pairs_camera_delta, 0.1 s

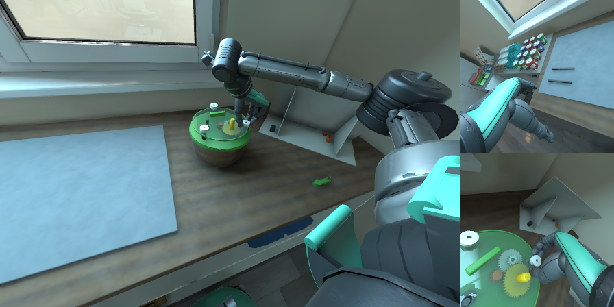R 49 -104 537, -9 70 71, 78 -40 49, 24, tips 14 27 124, 24 64 125, 6 68 126, -10 41 57, -22 41 51. L -549 181 68, -11 71 70, 90 37 -24, 96, tips 15 12 123, 21 -106 124, 4 -106 125, -13 -107 122, -28 -104 102. Base. Head -35 35. Camera 451, 11 -71 -70

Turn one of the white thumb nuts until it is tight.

R: position x=+0 y=+0 z=+0 rotation rx=+0.0 ry=+0.0 rz=+0.0 grip=+7 thumb thumb_x=+0 thumb_y=-3 thumb_z=+0 index index_x=+0 index_y=+4 index_z=+0 middle middle_x=+0 middle_y=+2 middle_z=+0 ring ring_x=+0 ring_y=-1 ring_z=+6 little little_x=+0 little_y=-1 little_z=+3 | L: position x=+0 y=+0 z=+0 | base forward=+0 left=+0 turn_left=+0.0
